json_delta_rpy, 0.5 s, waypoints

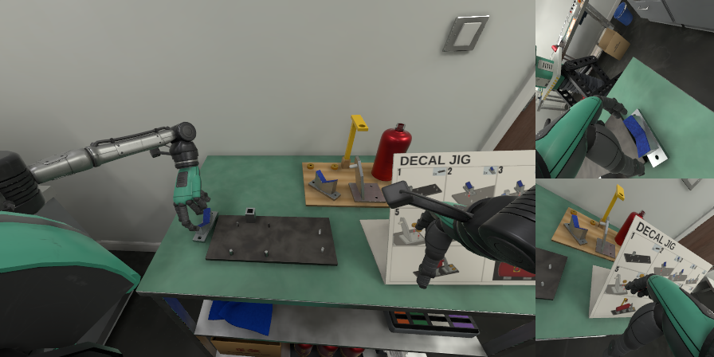R 424 -75 176, 0 0 -100, 100 0 0, 96, tips 15 -12 123, 21 106 124, 4 106 125, -13 107 122, -28 104 102. L 369 433 68, 20 -20 -96, 94 32 12, 83, tips 15 2 125, 24 -95 125, 6 -97 126, -10 -40 66, -21 -39 59. Base. Head 30 34. Camera 119 44 517, 66 41 -63, 49 -87 -5

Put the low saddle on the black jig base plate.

{"right": {"position": {"x": 0.1, "y": 0.2, "z": 0.0}, "thumb": {"thumb_x": -0.1, "thumb_y": 0.0, "thumb_z": 0.0}}, "left": {"position": {"x": 0.0, "y": 0.2, "z": -28.8}, "rotation": {"roll": -0.4, "pitch": 0.1, "yaw": -0.1}, "grip": 0.74, "thumb": {"thumb_x": 0.0, "thumb_y": -5.6, "thumb_z": 0.0}, "index": {"index_x": 0.0, "index_y": 5.1, "index_z": -0.1}, "middle": {"middle_x": 0.0, "middle_y": 8.8, "middle_z": 0.0}, "ring": {"ring_x": -0.1, "ring_y": 0.0, "ring_z": 0.1}, "little": {"little_x": 0.3, "little_y": -0.1, "little_z": 0.1}}}
